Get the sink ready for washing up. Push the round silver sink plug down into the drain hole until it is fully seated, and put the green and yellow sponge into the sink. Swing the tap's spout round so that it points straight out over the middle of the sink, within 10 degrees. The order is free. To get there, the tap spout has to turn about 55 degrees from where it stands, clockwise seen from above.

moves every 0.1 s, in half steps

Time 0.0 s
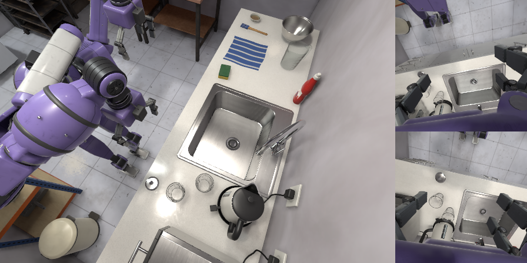C566 R454642315500600500541500591128e393603261 L447626391500600500540500591128e411596460

hold
L502500501
L516496508496494499500
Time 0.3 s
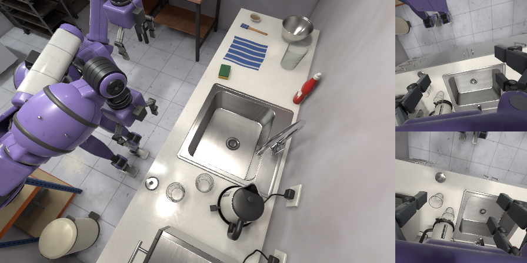C566 R454642315500600500541500591128e393603261 L448626391500600500540500591128e411596460

L538490520489486496500
L564486534484476493500
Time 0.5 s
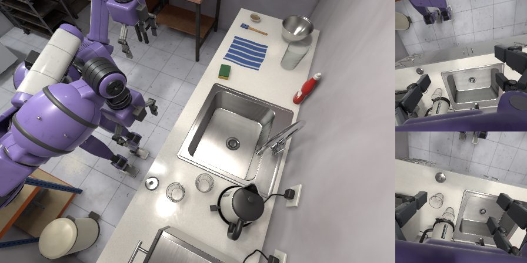C566 R454642315500600500541500591128e393603261 L451624393501600496536503593128e412598462

L588486551480466492500
L608492567475458491500e526548541
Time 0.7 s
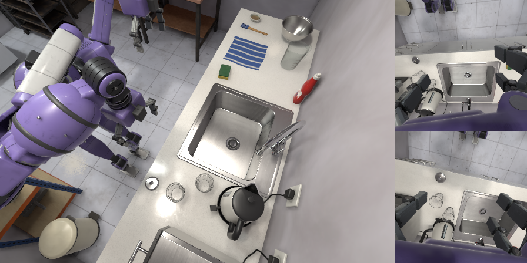C566 R454642315500600500541500591128e393603261 L461623398505599488524510597128e415603465

L627502585472450494500e533560544
L643518602472442496500e543572541
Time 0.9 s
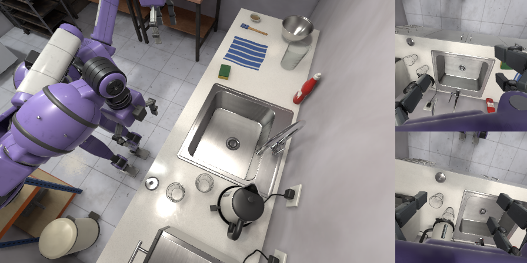C566 R454642315500600500541500591128e393603261 L475623407510597479506521598128e419609470

L655544616473436500500e552582537
L658572621477434506500e558588529
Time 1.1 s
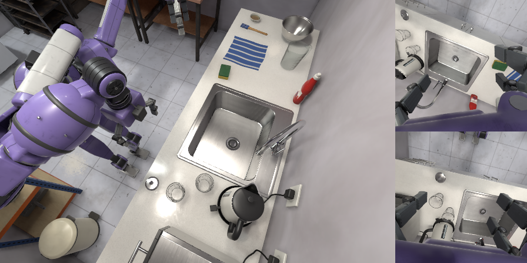C566 R454643315500600500541500591128e393604261 L487625417514595473488529595128e424618475

L656602621482432512500e566590517
L648630613488432517500e571592506
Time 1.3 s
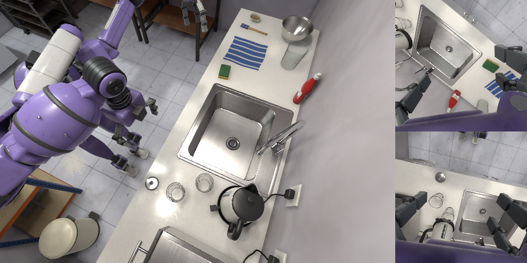C566 R454642315500600500541500591128e393604261 L508638434518593468457537583128e432629477

L636654597494434520500e572592493
L619668579503438522500e573586479
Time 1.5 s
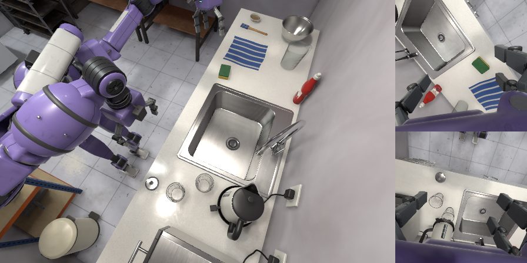C566 R454642315500600500541500591128e393603261 L523655445518593469435535568128e440639476

L599668561510444524500e566574468
L578662543516450523500e563564461
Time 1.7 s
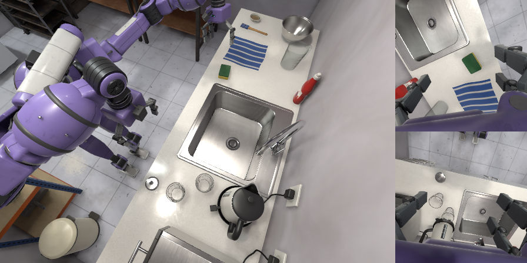C566 R454643315500600500541500591128e393603261 L532669451515595473423528557128e449648472

L560646529521458520500e557556456
L545628518523466517500e551548455
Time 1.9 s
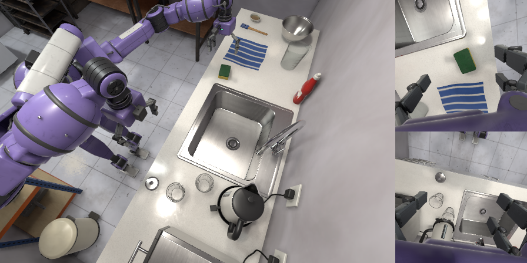C566 R454643315500600500541500591128e393604261 L540687455510598481412517543128e455655467

L536602512522472513500
L524580507519480510500
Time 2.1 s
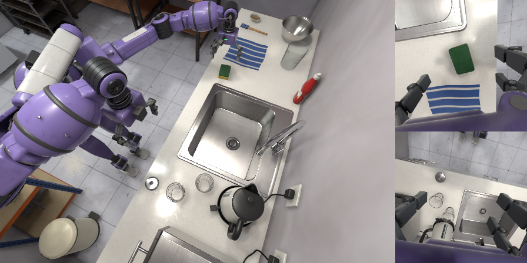C566 R454642315500600500541500591128e393603261 L545703457504600491405506532128e460659461

L515556503516486507500
L509534502513490503500
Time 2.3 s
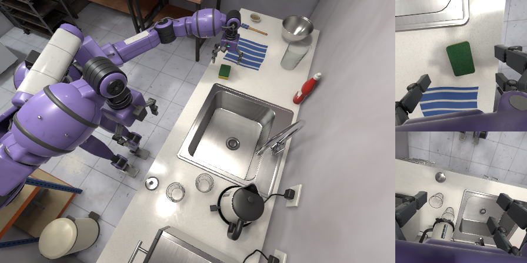C566 R454642315500600500541500591128e393603261 L547708457501600496404502528128e463662458

L504516501
L502504501502498500500
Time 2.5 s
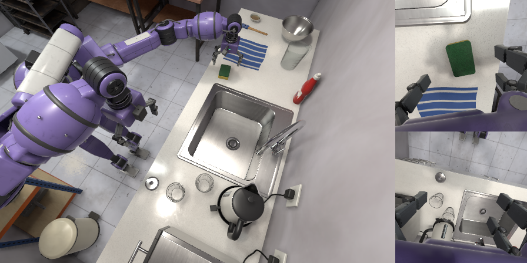C566 R454642315500600500541500591128e393603261 L547711457500600500403500524128e464663457

hold
hold
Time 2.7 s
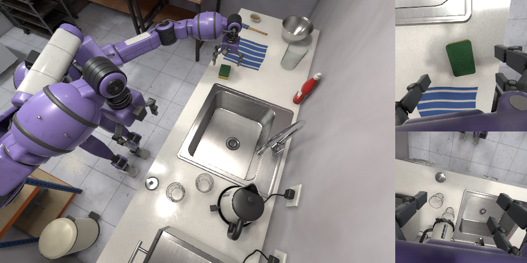C566 R454642315500600500541500591128e393603261 L548711457500600500403500524128e464663457

L500500500
L500506500500500500460
L500516500
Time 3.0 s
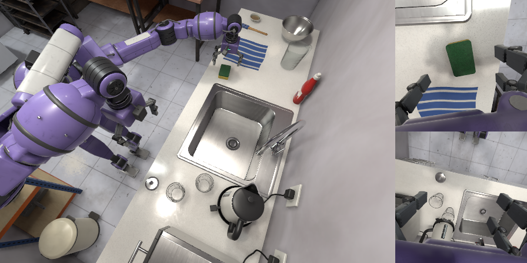C566 R454642315500600500541500591128e393603261 L548712457500600500403500524128e464663457

L498530500
L498544500
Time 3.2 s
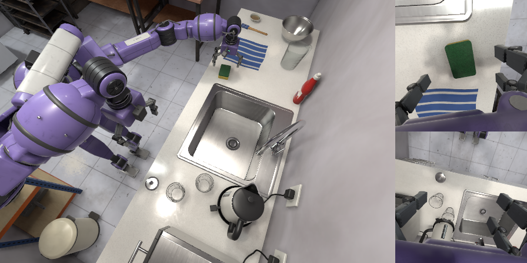C566 R454642315500600500541500591128e393603261 L547715458500600500403500524127e464664457

L500552502
L500554502
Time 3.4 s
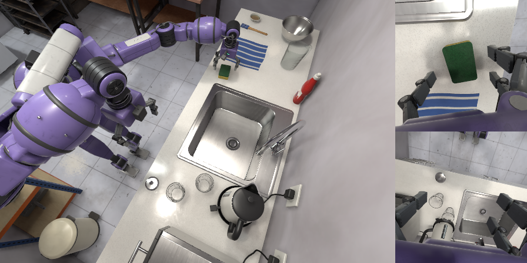C566 R454642315500600500541500591128e393603261 L547721458500600500403500524100e463666458

L500546502
L500534500
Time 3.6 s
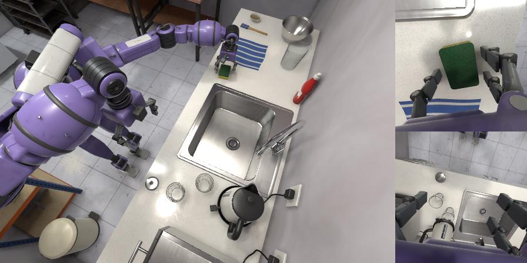C566 R454642315500600500541500591128e393603261 L547726458500600500403500524088e463669458

L500520500
hold
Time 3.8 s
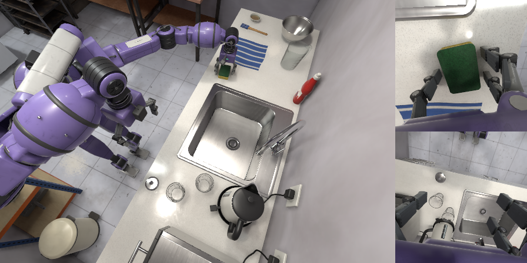C566 R454642315500600500541500591128e393603261 L547729458500600500403500524088e463670458

hold
L500498500500500500460
L500498500500500500460
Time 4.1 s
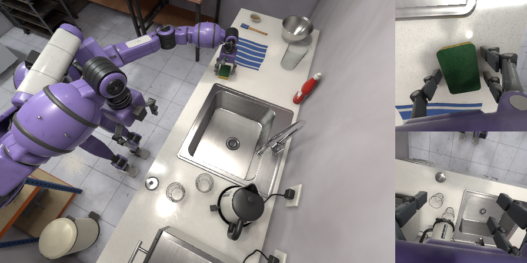C566 R454642315500600500541500591128e393603261 L547729458500600500403500524088e463670458

L500500500500500500460
hold
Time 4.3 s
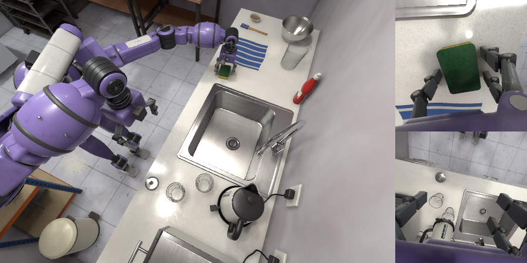C566 R454642315500600500541500591128e393603261 L547729458500600500403500524082e463670458

L500500500500500500460
hold
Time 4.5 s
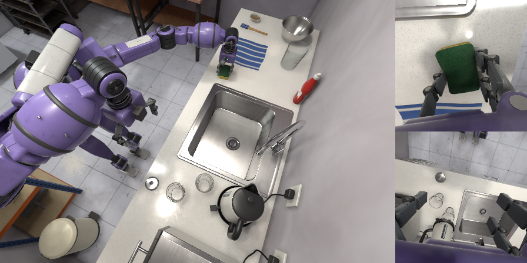C566 R454642315500600500541500591128e393603261 L547729458500600500403500524051e463670458

hold
hold
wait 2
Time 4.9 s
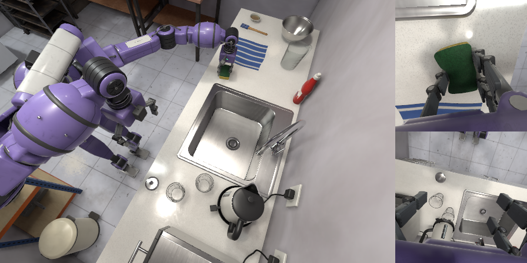C566 R454642315500600500541500591128e393603261 L547729458500600500403500524049e463670458

R494500485499500496500 L500486498
R490502465496500493500 L503468493
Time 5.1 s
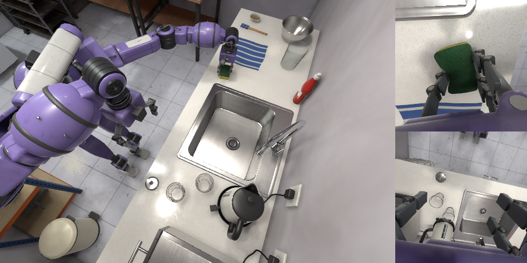C566 R454643314501600500541500591128e392604260 L547728458500600500403500524049e463669458

R480502443495500489500 L504444481
R476504424495500487500 L506434466500502500500
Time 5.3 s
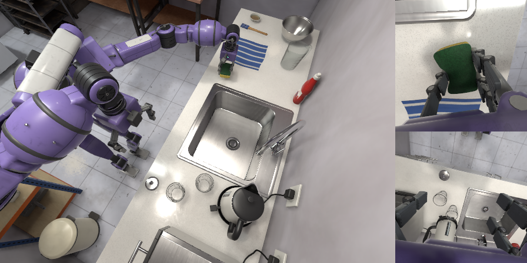C566 R452643308505600498541500591128e388605256 L548722456500600500403500524049e464667457

R470506406492498483500e424522446 L510440448502514500500
R468506399492498481500e411526445 L515456431503526497500
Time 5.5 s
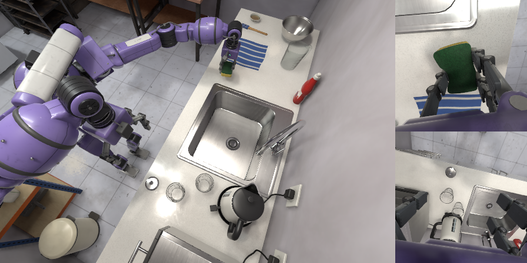C566 R448643298512599495540500592128e379608249 L549715450500600500404500529049e465665455

R466504399492500481500e410534447 L519476415503532495500
R466504399491500480500e409540454 L523490404501536496500
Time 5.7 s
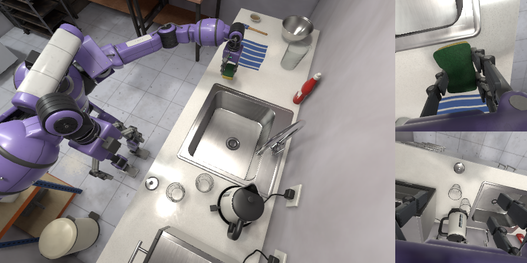C566 R446644289518598493540499592128e369612243 L551712444502600501407501537049e467664452

R467504397491498480500e408544460 L523498398501536498500
R469504396492498481500e414550465 L523498398503534497500
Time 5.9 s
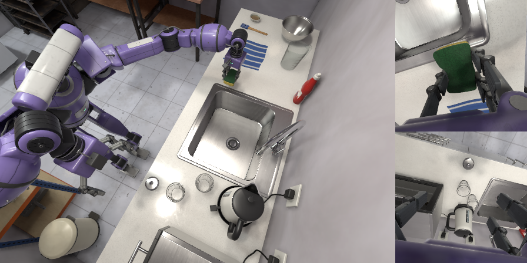C566 R441644275528595489539499592128e358617238 L554711430503600501415502553049e470665446

R467506397490500482500e415554471 L525500397503534495500
R466506397489500480500 L523504398501536494500
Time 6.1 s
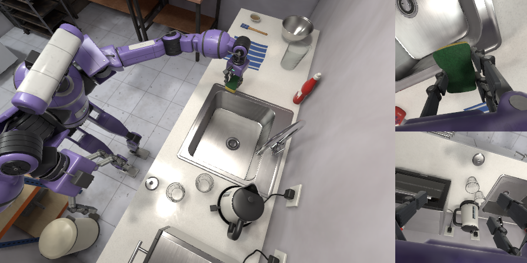C566 R437645263535593486538499592128e349623235 L557711418505600502423502564049e473665439

R466504399491500480500 L521512405503536495500
R466502401492500481500 L521520413503536495500
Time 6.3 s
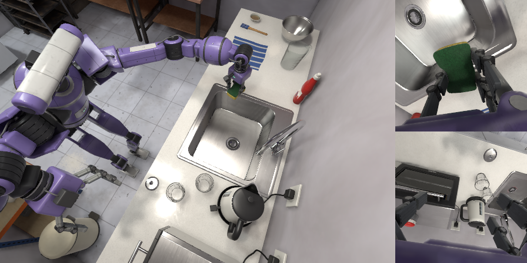C566 R434646252542589483538499592128e338629234 L559712408507600503433503574049e476666433

R473504410492500483500 L519530424501534496500
R478504423492500485500 L517540432501534496500
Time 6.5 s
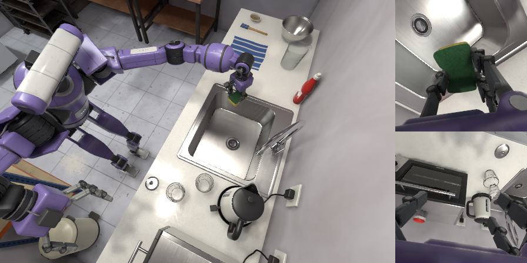C566 R430646241548586481538499593128e329633234 L561715399509600502444503582049e478667427

R483502446493500489500 L514554445503536495500
R488500466496500493500 L512562454503536495500
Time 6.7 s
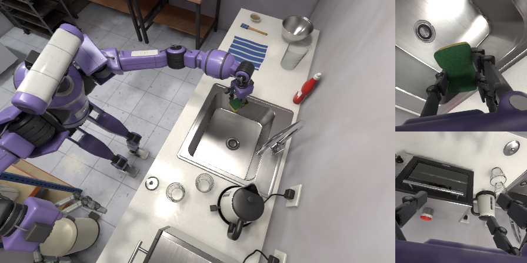C566 R428646235552583479537500593128e324636234 L563721392511599502456503590049e478670422

R494500485 L508572465501534496500
R499500496 L506582474501534496500
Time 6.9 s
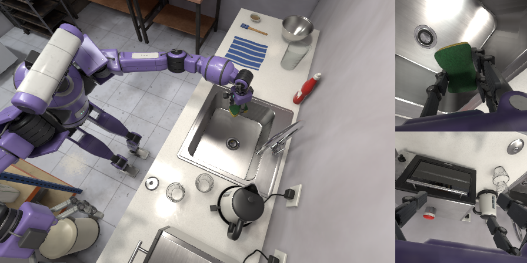C566 R427646232553582479537500593128e322637235 L564729388512599501468503595049e478673420

L506592480501536494500
L505598485503534493500
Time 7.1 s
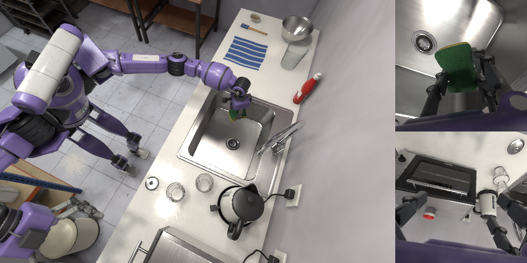C566 R427646232553582479537500593128e322637235 L564739386514599500482503598049e478678419

L503598485503532495500
L503590487501530496500
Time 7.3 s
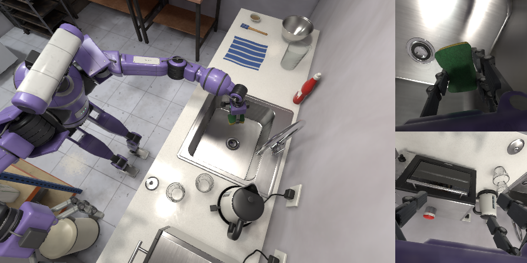C566 R427646233553582478538500593128e322637235 L565750384516599499495502600049e477683417

L502572491501522498500
L501556496501514498500
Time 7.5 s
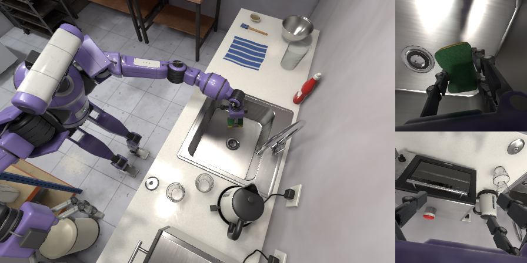C566 R428646233553582478538500593128e322637235 L565759383517599498504501600049e477687415

L501544498
L500542500
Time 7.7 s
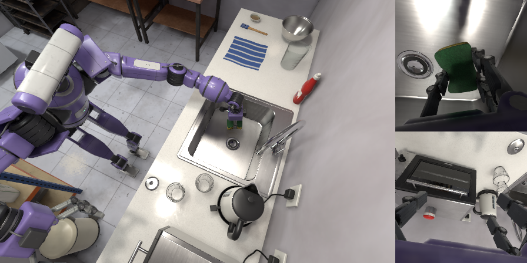C566 R428646233553582478538500593128e322637235 L565764382517598498507501600049e476689413

L500536500500500500500
L500530498
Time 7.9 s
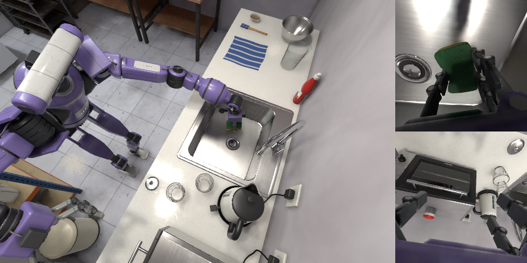C566 R428646233553582478538500593128e322637235 L565768382517599498507501600049e476691410

L500516500
hold
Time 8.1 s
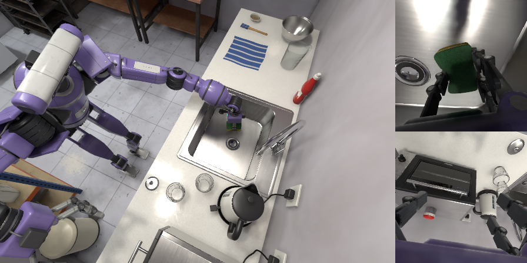C566 R427646233553582478538500593128e322637235 L565770382517599498507501600049e476691409

hold
hold
L500504500500500500528
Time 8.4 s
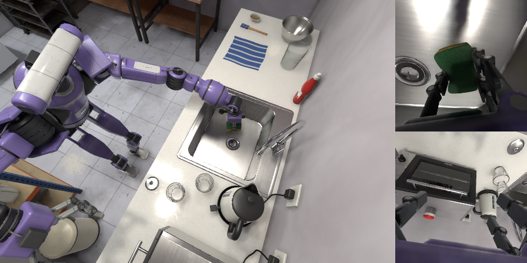C566 R427646233553582478538500593128e322637235 L565770382517599498507501600049e476691409

hold
hold
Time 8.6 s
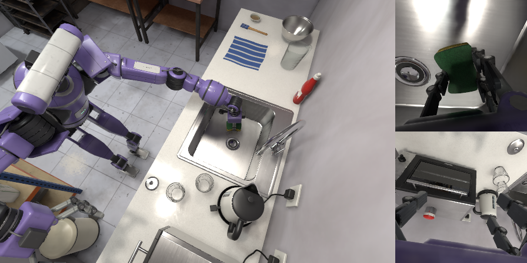C566 R427646233553582479538500593128e322637235 L565770382517599498508500600049e476691409

hold
hold
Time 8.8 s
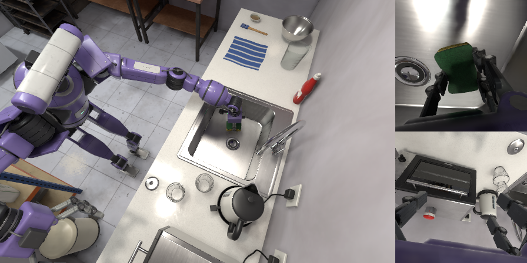C566 R427646233553582478538500593128e322637235 L565770382517599498508501600057e476691409

hold
hold
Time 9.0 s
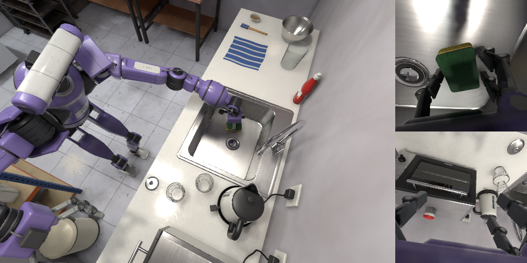C566 R428646233553582479538500593128e322637235 L565771382517599498508501600077e476691409

hold
L500490500
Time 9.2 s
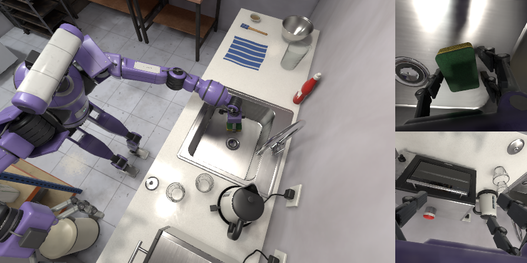C566 R427646233553582478538500593128e322637235 L565771382517599498507501600077e476691409

L502476500
L500456500500500500467
